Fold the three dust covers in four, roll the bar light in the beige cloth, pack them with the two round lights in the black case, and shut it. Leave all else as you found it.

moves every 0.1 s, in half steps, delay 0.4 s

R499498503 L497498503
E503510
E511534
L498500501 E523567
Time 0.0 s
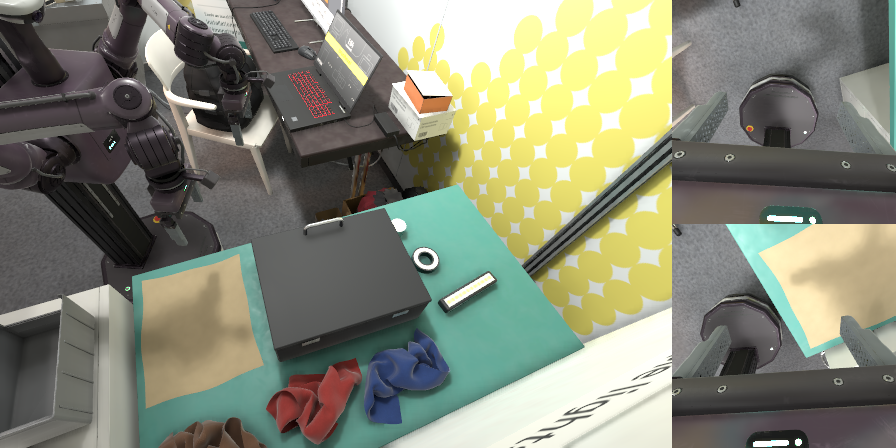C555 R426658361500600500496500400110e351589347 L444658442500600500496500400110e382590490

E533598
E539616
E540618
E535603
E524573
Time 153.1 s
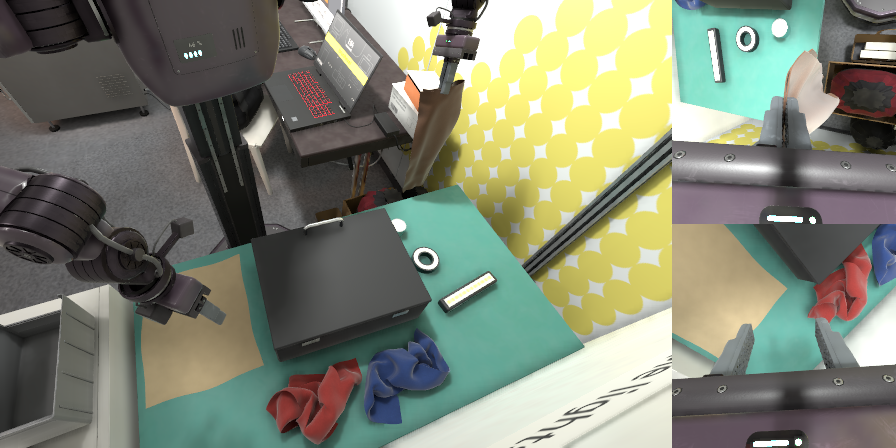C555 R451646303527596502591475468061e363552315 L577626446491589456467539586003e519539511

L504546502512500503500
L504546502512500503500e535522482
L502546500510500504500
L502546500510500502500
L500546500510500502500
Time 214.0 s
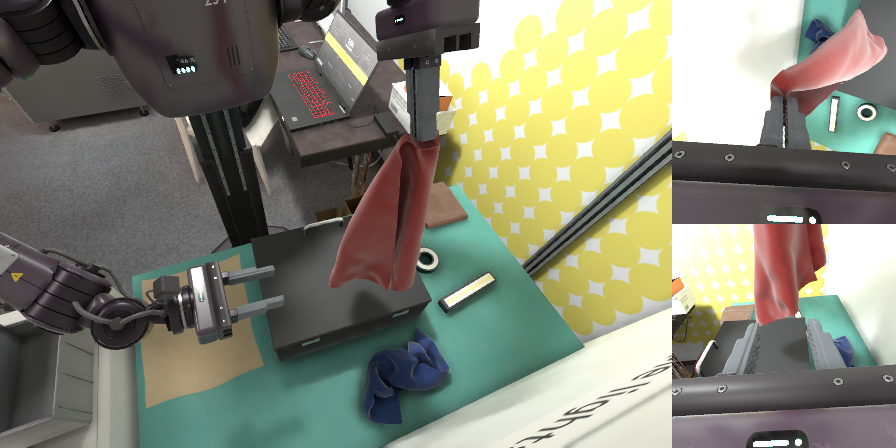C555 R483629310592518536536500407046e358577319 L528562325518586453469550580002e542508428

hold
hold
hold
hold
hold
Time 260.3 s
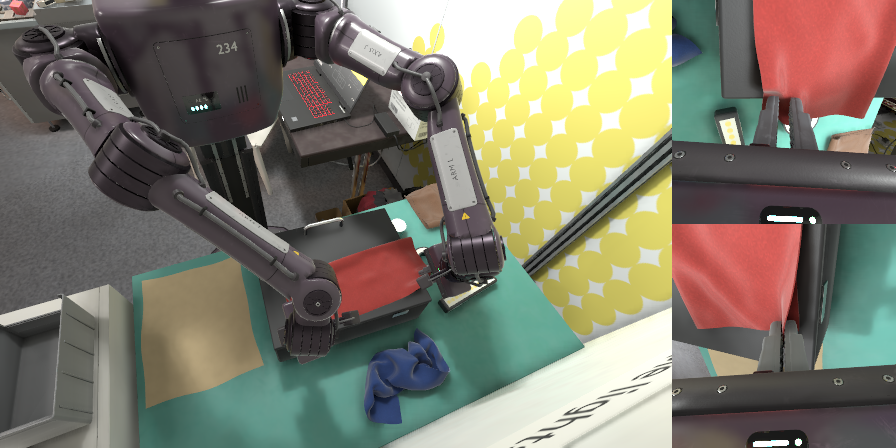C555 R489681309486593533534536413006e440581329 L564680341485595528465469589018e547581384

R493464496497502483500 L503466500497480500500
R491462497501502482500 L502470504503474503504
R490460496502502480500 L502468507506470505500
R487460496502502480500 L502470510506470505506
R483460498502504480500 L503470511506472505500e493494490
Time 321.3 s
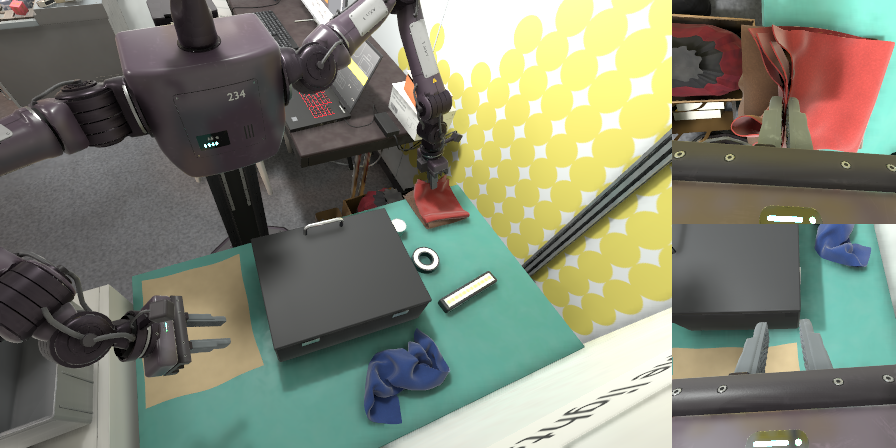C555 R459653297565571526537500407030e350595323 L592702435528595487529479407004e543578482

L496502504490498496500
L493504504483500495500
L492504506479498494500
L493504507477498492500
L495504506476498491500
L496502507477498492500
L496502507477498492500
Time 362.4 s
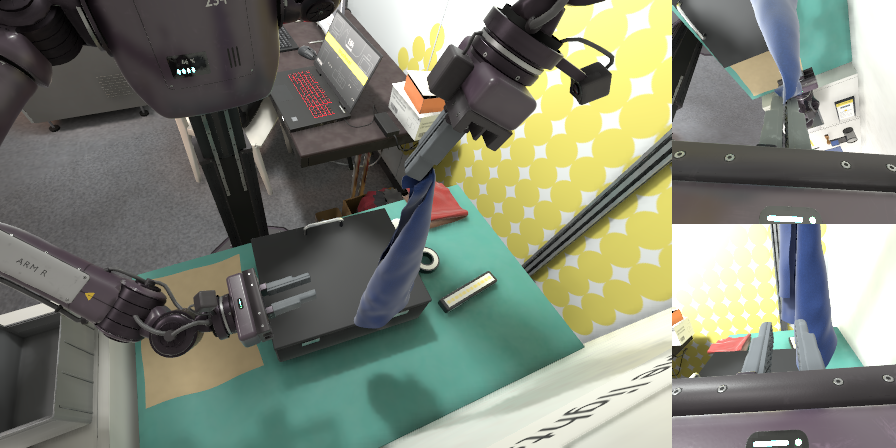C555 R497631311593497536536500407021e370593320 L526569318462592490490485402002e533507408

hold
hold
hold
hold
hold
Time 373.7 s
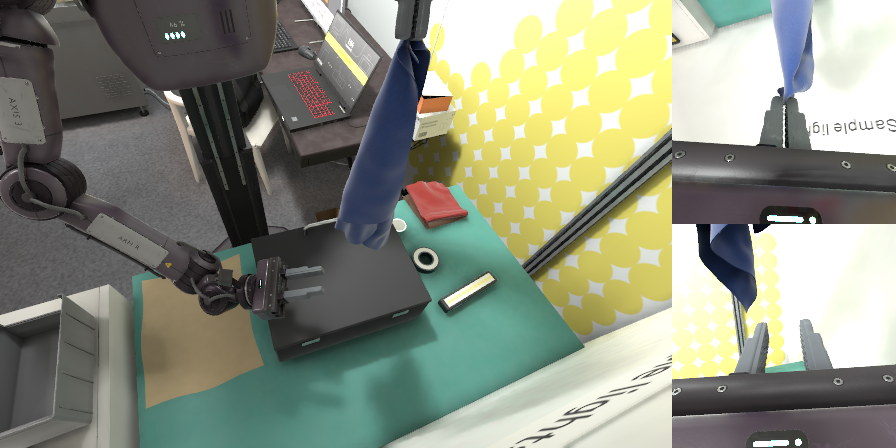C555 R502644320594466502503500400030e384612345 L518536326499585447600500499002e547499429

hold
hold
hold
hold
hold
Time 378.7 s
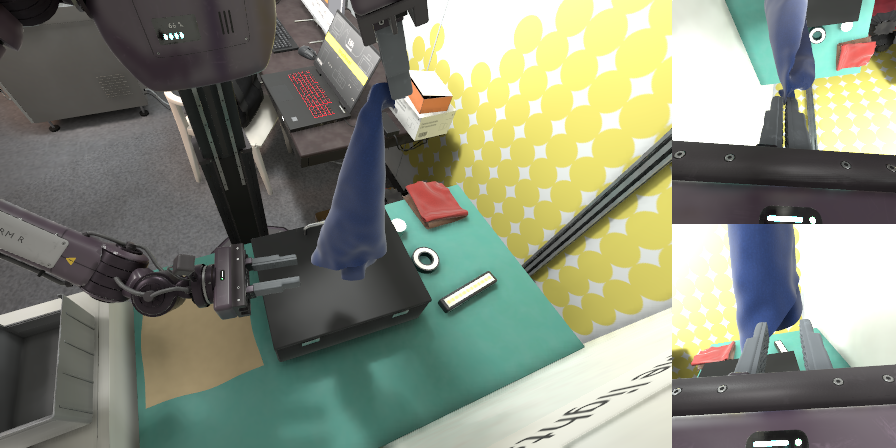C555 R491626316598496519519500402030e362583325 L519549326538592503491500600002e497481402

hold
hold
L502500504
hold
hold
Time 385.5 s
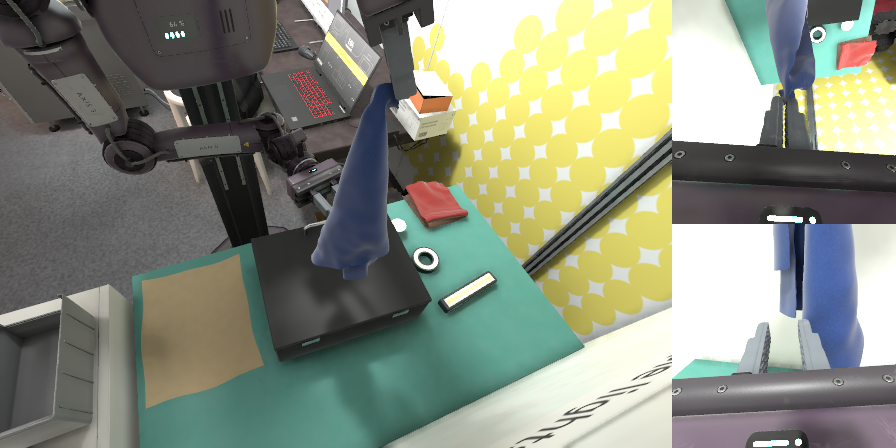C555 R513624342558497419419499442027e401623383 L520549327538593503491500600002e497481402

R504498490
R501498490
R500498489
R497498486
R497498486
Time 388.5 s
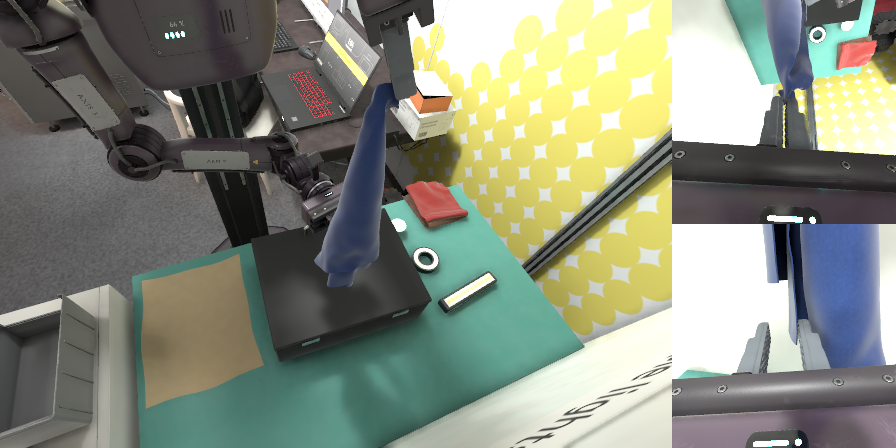C555 R521624327558496419419500442027e407621376 L520549327538593503491500600002e497481402

hold
hold
hold
hold
hold
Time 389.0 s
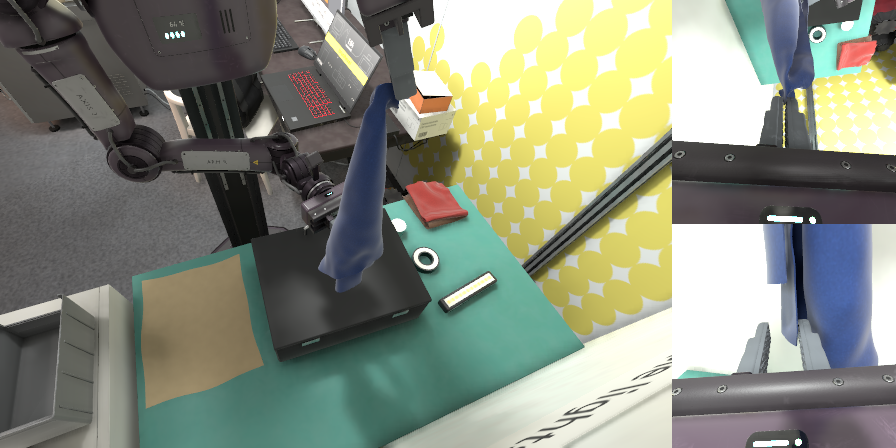C555 R521624327558496419419500442027e407621376 L520549327538593503491500600002e497481402

hold
hold
hold
hold
hold
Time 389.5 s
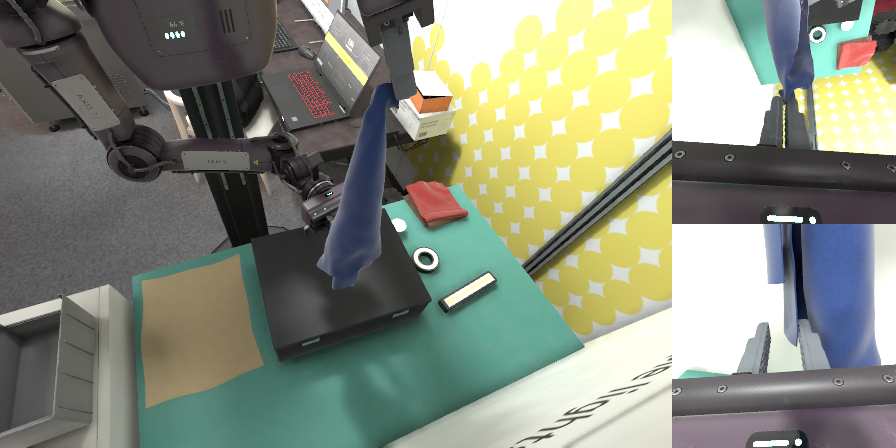C555 R521624327558496419419500442027e407621376 L520549327538593503491500600002e497481402

hold
R499498501500500500473
hold
hold
hold
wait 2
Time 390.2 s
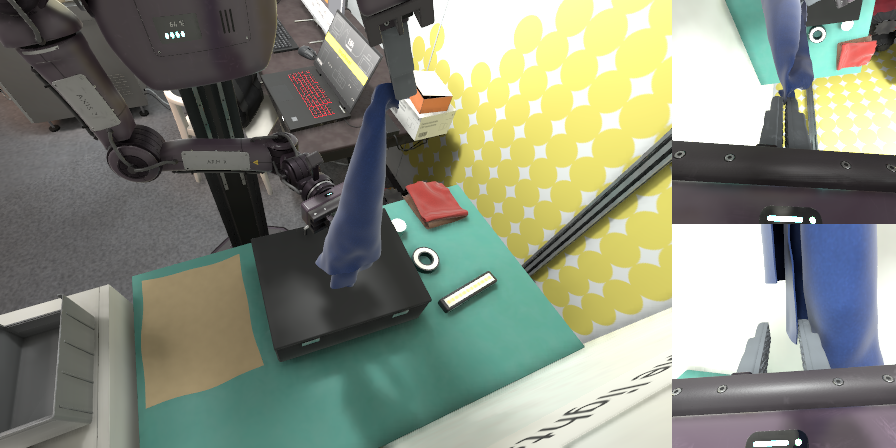C555 R521624327558496419419500442027e407621376 L520549327538593503491500600002e497481402

hold
hold
hold
hold
hold
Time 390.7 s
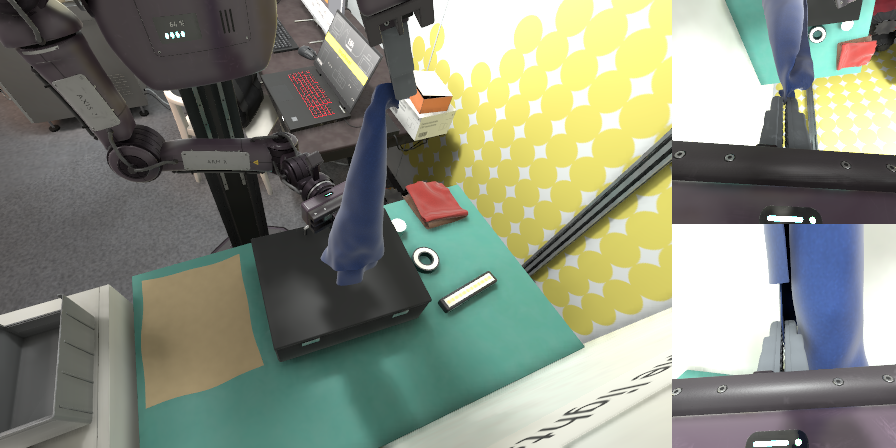C555 R521624327558496419419500442002e407621376 L520549327538593503491500600002e497481402

hold
R489492512501494501500 L504500501500498500500
R481484523504488504500 L511500500500496503500
R474478533507482507500 L517502497500494503500
R470472538509478508500 L524504495500492503500
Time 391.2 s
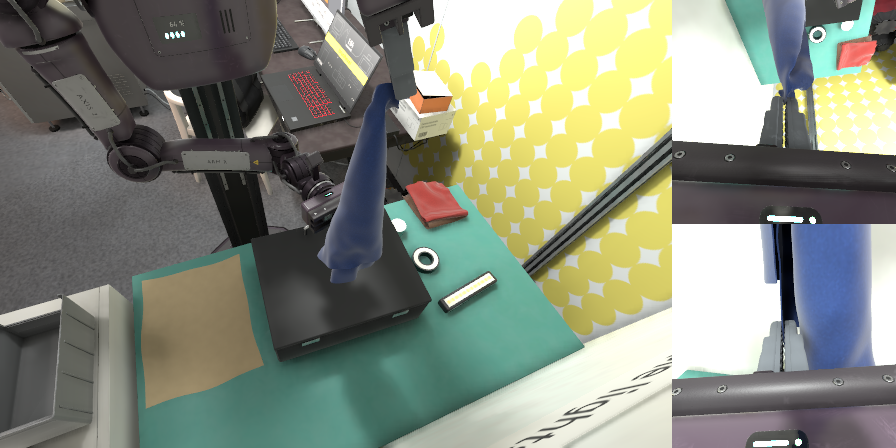C555 R521624327558496419419500442002e407621376 L520549327538593503491500600002e497481402

R469472536509476508500 L527504495500492503500
R470472529507476510500 L528506496499492501500
R474474519507476510500 L528508496499490501500e523516478
R476474511509476511500 L528508499499490501500e528520476
R477476501509476514500 L528510499499492501500e525516482
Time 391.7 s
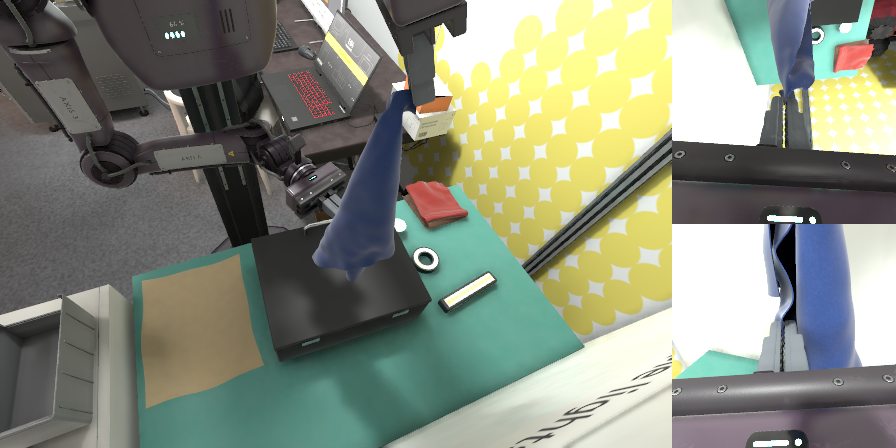C555 R515619335570505428428500430002e396622373 L525550325535593505486500599002e499483399

R477476492508476515500 L528510499499492501500e521514487
R476476488508478518500 L528512499497492500500
R474478487508478518500 L527514501497492500500
R474478484506478517500e451458441 L527516503497494500500
R475480482506478517500e460450435 L527518503497494500500
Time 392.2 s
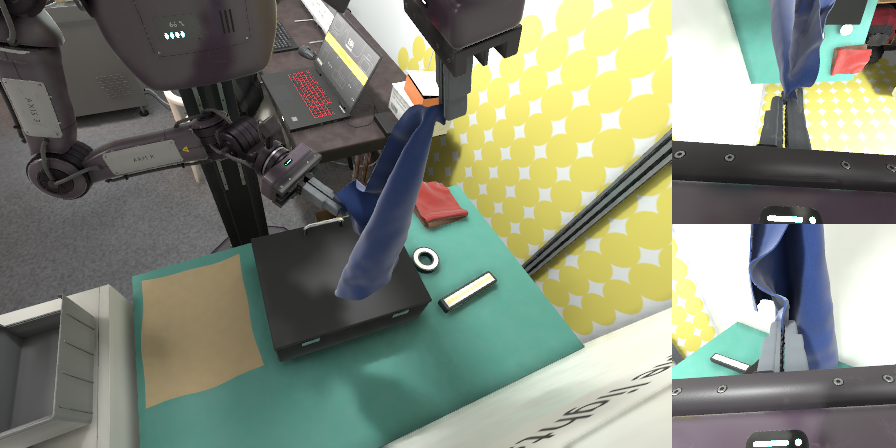C555 R508612338582519447446499416002e380620363 L534552324533594507478501598002e505486396

R475482482508478518500e474448434 L527518501496492502500
R477484481508478518500e491454442 L527518501496492502500
R479484478508476518500e510462449 L528520502497492500500
R482484478508476521500e524466448 L527520503497494500500
R485484481508478521500 L527522501497494500500
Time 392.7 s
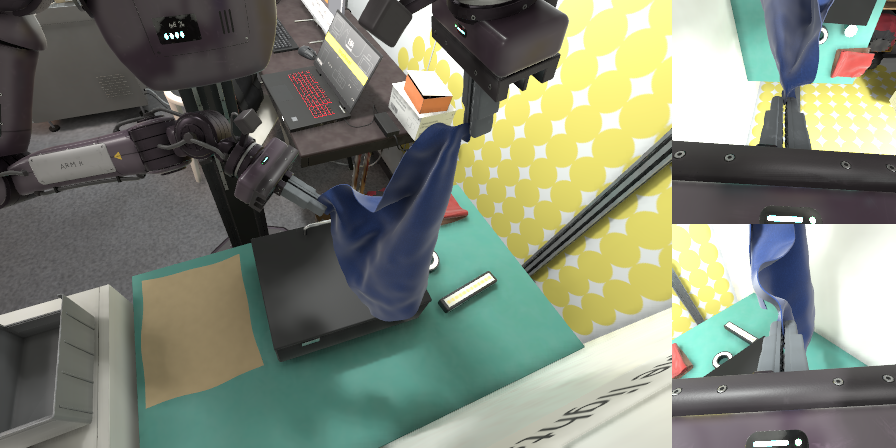C555 R501606333587536466465497406002e367609347 L542557323532595507471503596002e511488395

R490484482508478521500 L527522501499494501500
R494484478506478522500 L528522499499496501500
R496482475502480524500 L528524499499498501500
R498482473498482526500e552440447 L530526498499500501500
R500482470498484526500e548428449 L530526498497500503500
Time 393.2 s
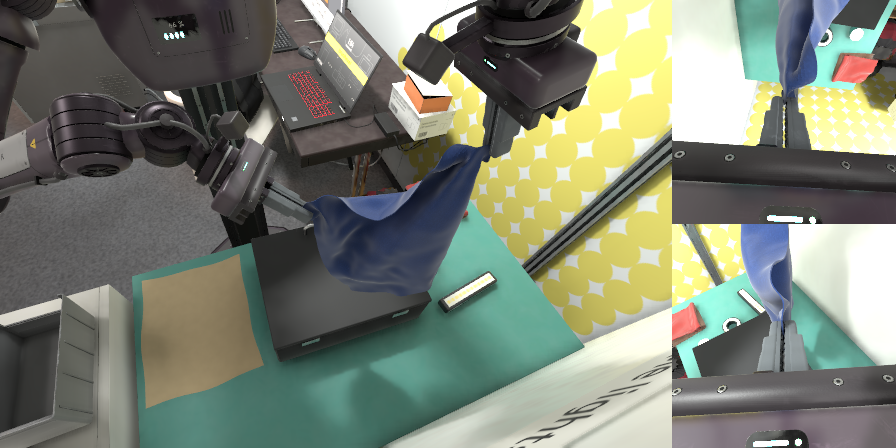C555 R496602326584553486485498401002e368598333 L550563323531595507465505593002e517491394

R500482467498482526500e545422455 L528526499
R500484465498482526500e544420462 L528528499499500501500
R502484463499484524500e546420469 L525528496499500501500
R503484462499482524500e550422476 L524528495499500501500
R503484465497482524500e548414481 L523528496499500501500
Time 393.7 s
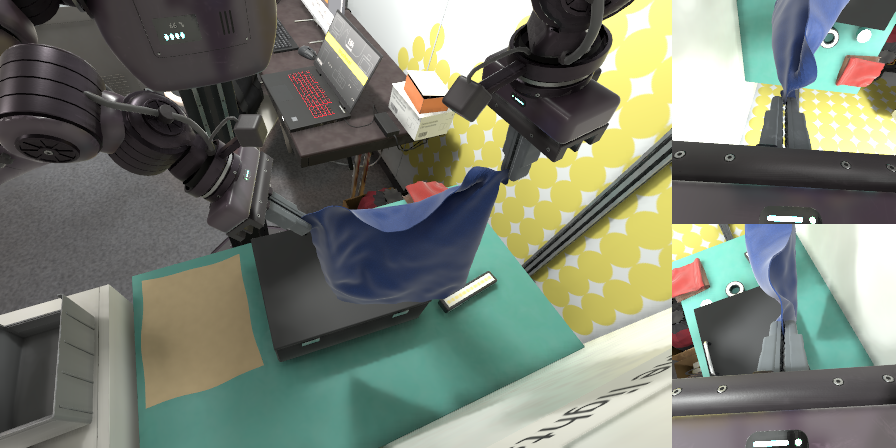C555 R495597316568573502506497400002e383579317 L559571321528596506464505593002e525497392

R503486467497484524500e545398487 L520526497499500501500
R500488467495486526500e548394496 L516526498500500503500
R499488469495486526500e557400507 L513524498
R500488470492488526500e566404518 L510524498501500501500
R500490470490492526500e570410527 L508524497503500503500
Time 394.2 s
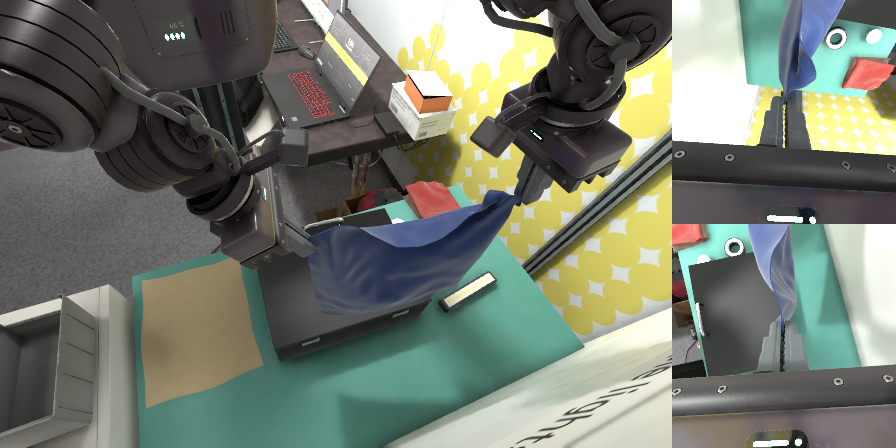C555 R496594306550586509521499402002e392560311 L565579319527596505464505593002e529502390

R498492470491492527500e579420538 L507524498503500503500
R498492470491492527500e591432549 L506522500503500503500
R499492477491494522500e585452550 L503518500
R498492484492496517500e569472546 L500512500501500501500
Re545488528 L497506503
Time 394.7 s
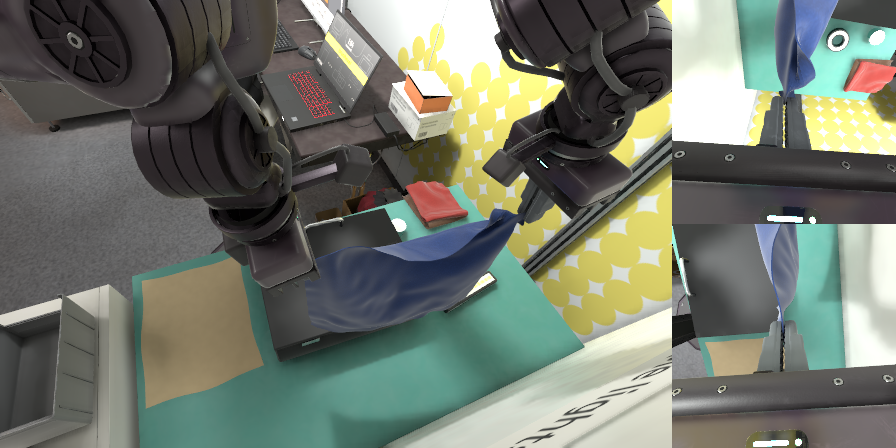C555 R497591297526596508532500405002e407533314 L569586317524597507464502593002e531508386

R494498500497498503500
hold
hold
hold
hold
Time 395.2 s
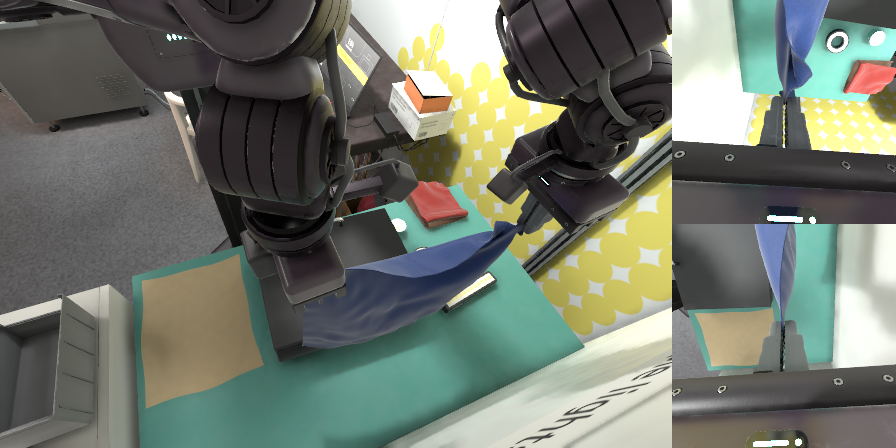C555 R498590292510599503536500407002e424520325 L571590316522597508464500593002e531512383

hold
R495502506 L493498504
L493498504
R493500504
hold
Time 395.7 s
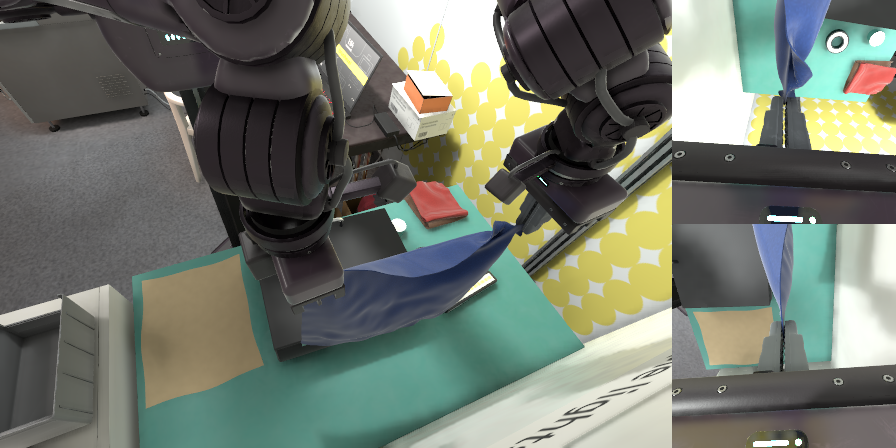C555 R498590291510599503536499407002e425520325 L571590316523597508464500593002e531512383

hold
hold
hold
hold
hold
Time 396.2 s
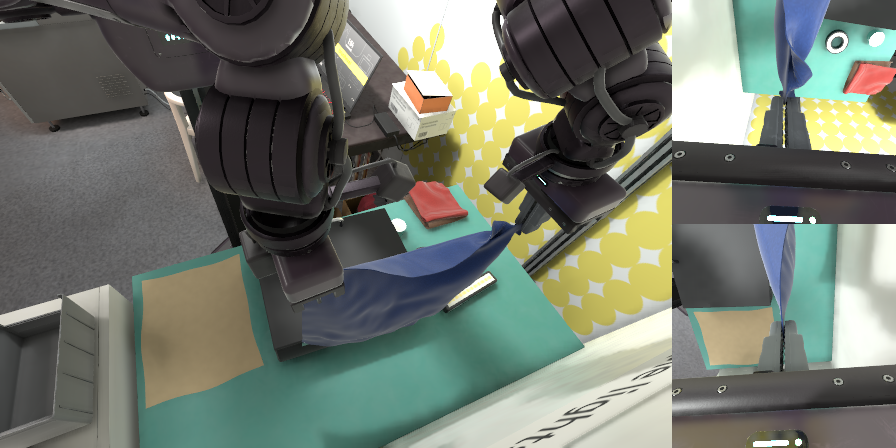C555 R497590292510599503537499407002e424520325 L570590316523597508464500593002e531512383

hold
hold
hold
hold
hold
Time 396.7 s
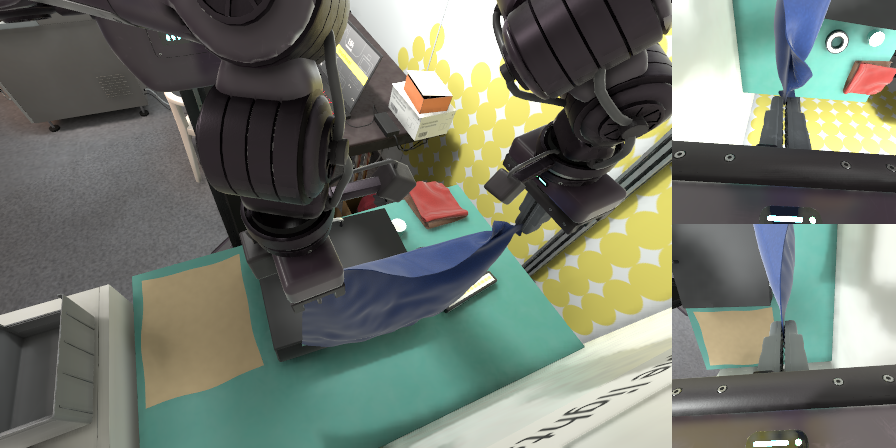C555 R497590292510599503537499407002e424520325 L570590316523597508464500593002e531512383

hold
hold
hold
hold
hold
hold
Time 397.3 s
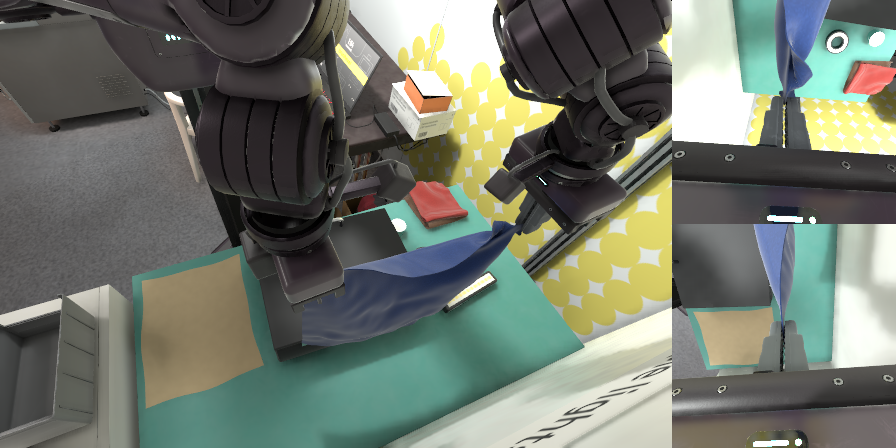C555 R497590292510599503536499407002e424520325 L570590316522597508464500593002e531512383

hold
hold
hold
L499502504503500497500
L500504506503500494500
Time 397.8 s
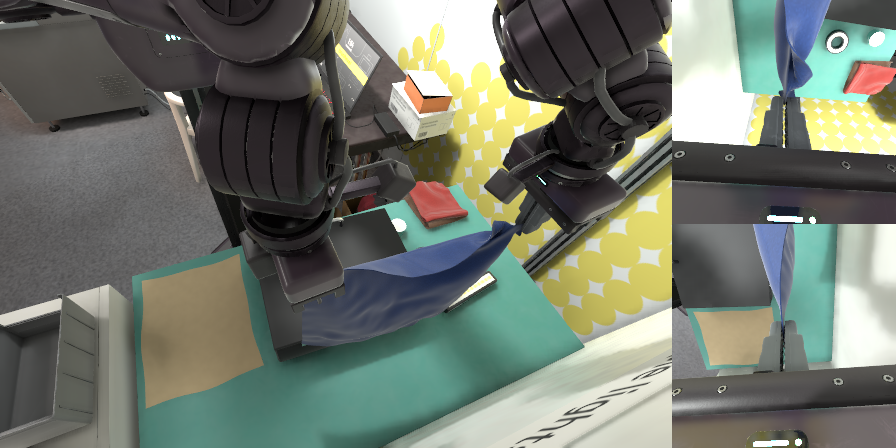C555 R497590292510599503536499407002e424520325 L570590316522597508464500593002e531512383

R494500500501500499500e509498505 L502506504504498490500
Re510494507 L503506506505498489500
R496498502 L503508506505500486500
L506508505505500486500
R497498503e513498509 L506508505505500486500
Re515494511 L506506505505500486500
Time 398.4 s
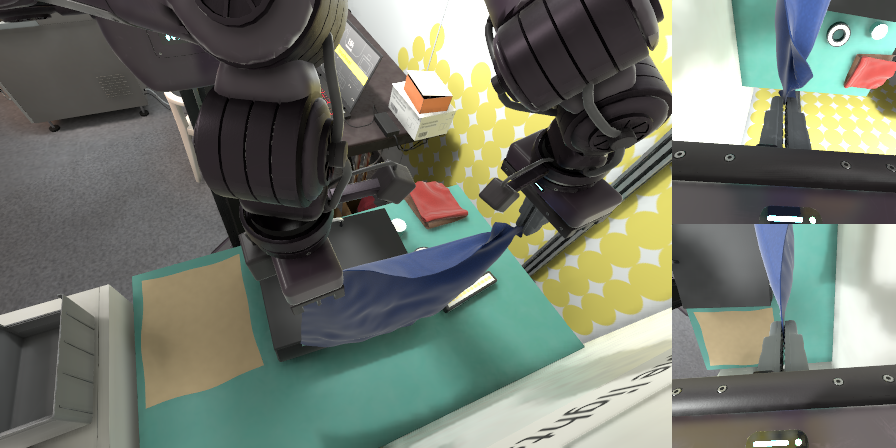C555 R497590291510599504536500407002e424520325 L571591316527595511463500593002e530513381

R496500502 L504506507505500486500
L504508507507500487500
R496500502e512498508 L503508506505500489500
Re513496509 L502504504503500491500
hold
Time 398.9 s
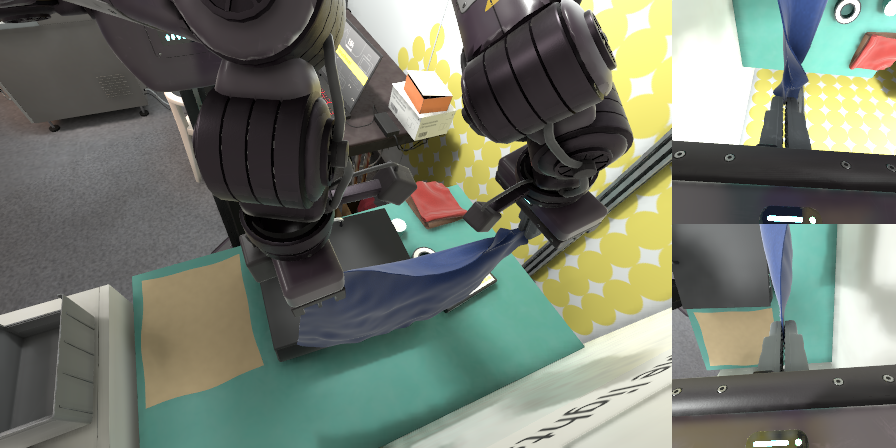C555 R498590291510599504537500407002e424518326 L574594317540590516463500593002e528516378

hold
hold
hold
hold
hold
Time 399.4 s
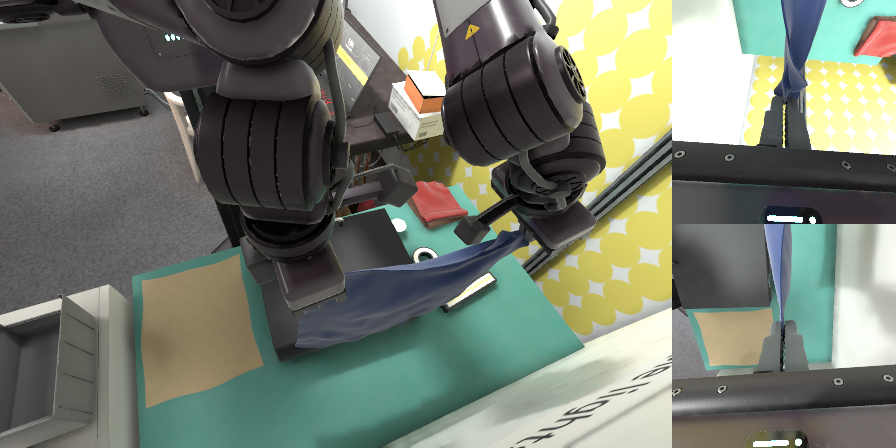C555 R498590291510599504536500407002e425516327 L575595317546587519464499593002e526518376

L496498504
R493498502
hold
L496498504
hold
hold
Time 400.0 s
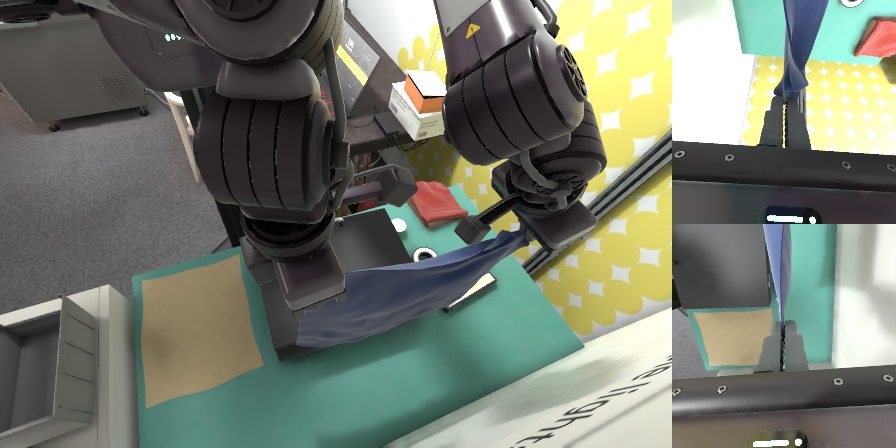C555 R498590291510599504536500407002e424516327 L575595317546587519464500593002e526518376

hold
hold
R496504504 L496502504
R496514504e513520504 L496512504e497530489
R494528503e513534504 L497528506e495546490
R496540502e513546504 L497540506e495554490
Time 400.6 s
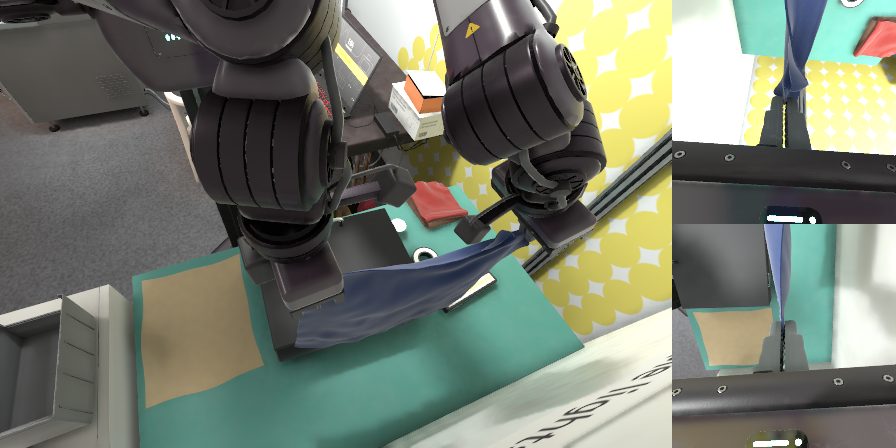C555 R497590290510599504536500407002e424516327 L575595317546587518464500593002e526518376

R496548502e510552501 L497548503e495556490
R496552504e508552500 L499550504e494558489
R496548504e510552501 L496546504e494558489
R494540503e511548502 L496538504e494554492
R494536503e511546502 L497536506e493552490
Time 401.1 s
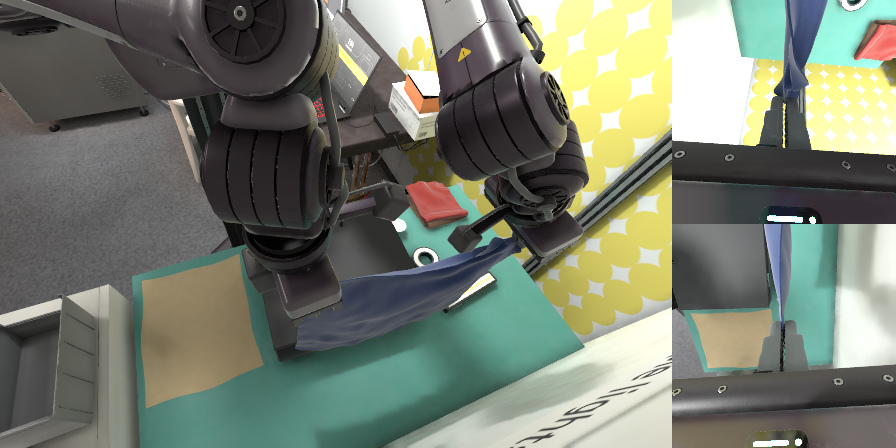C555 R497596290510599504536500407002e424522327 L575601317546587518464500593002e527525376

R496538504e511546502 L497538506e493552490
R496542504e511546502 L496540504e493554490
R494542503e511548502 L496540504e493554490
R494540503e511548502 L497538503e493554490
R496534504e511544505 L497534503e493552490
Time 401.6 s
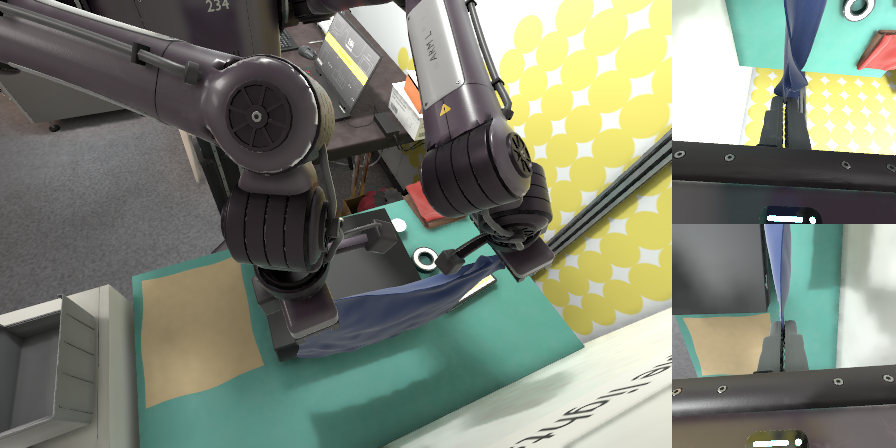C555 R498609290510599504536500407002e424534326 L575614317546587519464500593002e527537376

R496524504e513540507 L496526504e491546492
R494512503e513526507 L497512506e491530492
Re510508504 L497500506
hold
R497500503
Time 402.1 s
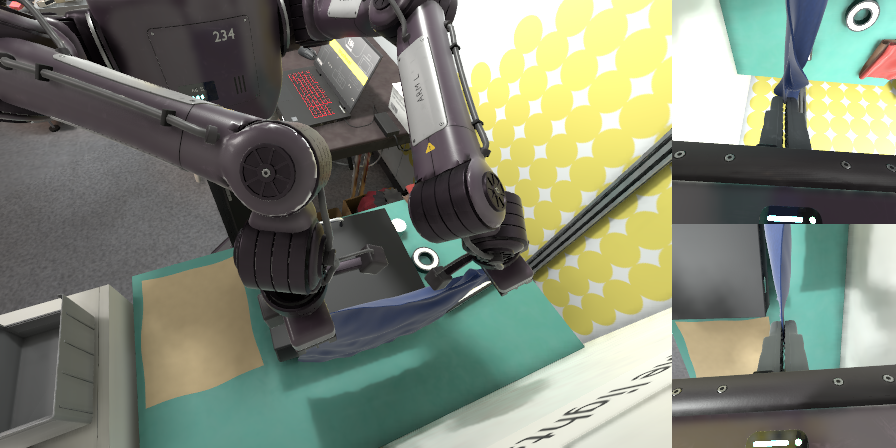C555 R498620290510599504536500407002e424546327 L575626317546587519464500593002e527549375

hold
hold
hold
hold
hold
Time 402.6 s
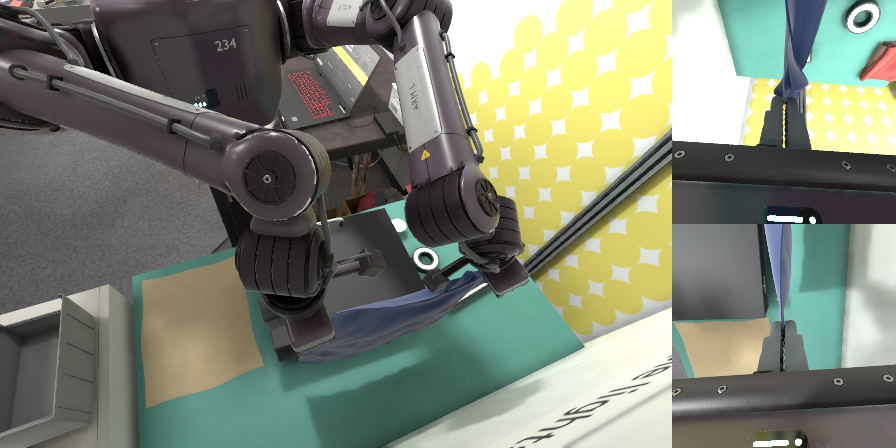C555 R497622291510599504536500407002e424548327 L575627317546587518464500593002e527551376

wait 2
R499500513 L502500516
R504502525499500499500 L507500528496500502500
R505502538496500499500e493490502 L507500539493500502500
R503502549496500499500e487486502 L504502548492498503500
R493500551494500497500 L495502550493498502500
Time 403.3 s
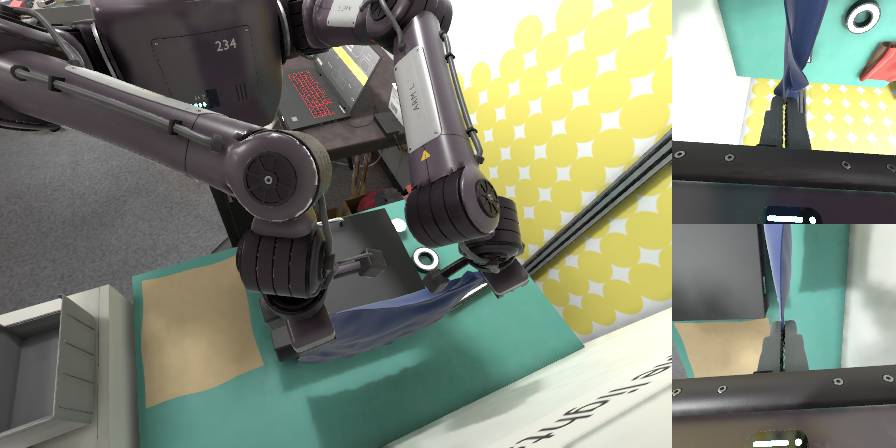C555 R498622290510599504536500407002e424548327 L575627317546587518464500593002e527551376

R486500547493500496500 L483500547493500499500
R479500543493500496500 L479500546494500497500
R476502546494500497500 L479500546494500497500
R480502547493500499500 L480500547493500496500
R483502547493500499500 L480502547491500497500
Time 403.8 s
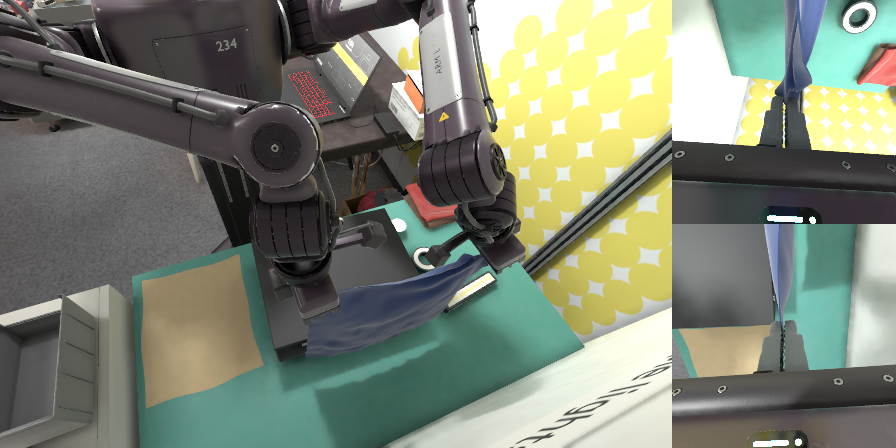C555 R499622301511599500536496407002e419545326 L577628327545588514463504593002e537544388

R482506549493500496500 L483506547493500499500
R480508547493500496500 L482508546494498497500
R480512545494500497500 L480510545493498496500
R480514542493500499500e494496500 L480512545493500496500e514498535
R480514545491500497500 L482516546493500496500
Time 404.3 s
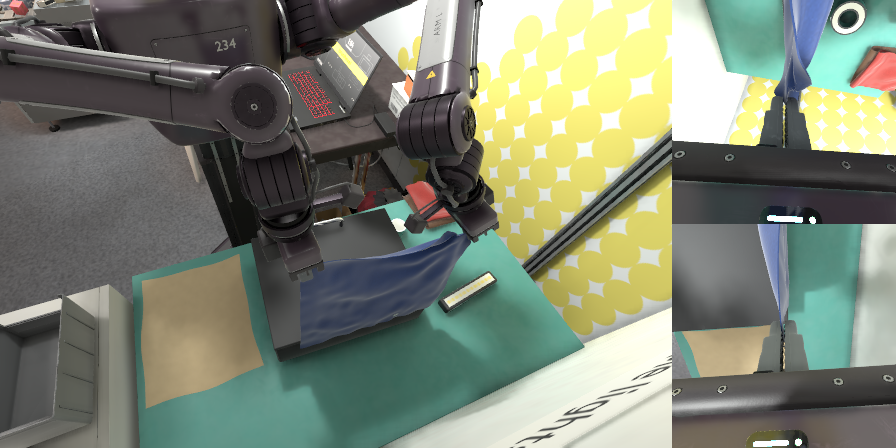C555 R494623313514599493536488407002e410543324 L571629340548588507464512593002e546540403

R482514546493500496500 L483516544491500497500
R483518544494500497500 L482516543493500499500
R483520542493498499500 L482518540494500497500
R483520539494498497500 L484520540494500497500
R483522539494500497500 L484522540494500497500
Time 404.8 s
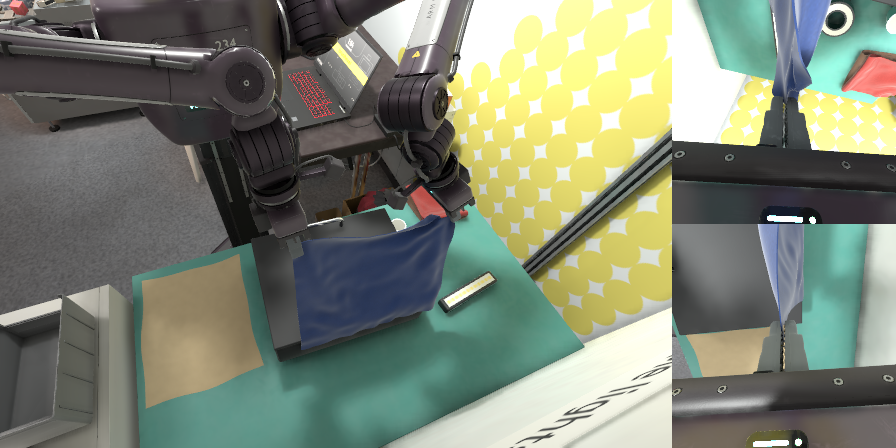C555 R489627325517598485535480408002e407542323 L567632352550586501464520591002e551539414

R483526539494500497500 L481524540
R484528540494500497500e519502504 L483528539496500499500e507508510
R483530539496500499500 L484530537494500497500e509512511
R484530537496500499500 L484530537e515522511
R486532536 L484530537e516528507
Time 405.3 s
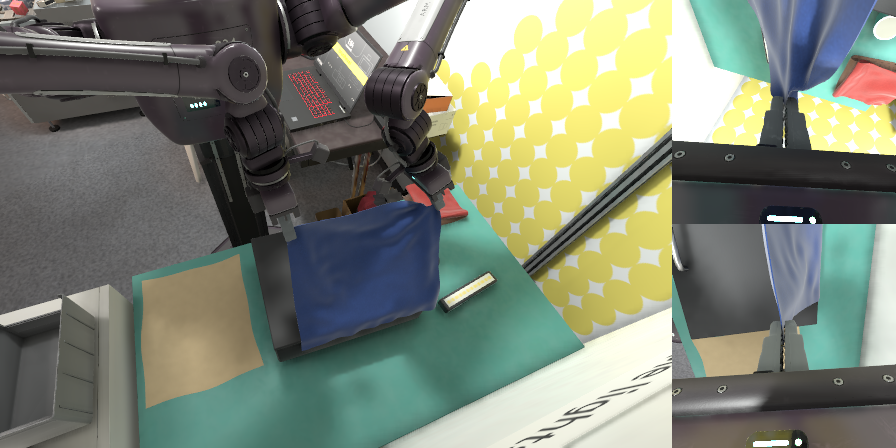C555 R486632337519596480535474410002e408544322 L563638363552585495465527590002e555543423

R484532534501500501500 L484532534e516528504
R484534534504500501500 L486534533501500501500e513530501
R486536533 L486534533504500501500e511530500
R486536533503500500500 L486536533e511530497
R486536533504500501500 L487534532503500500500e511530497
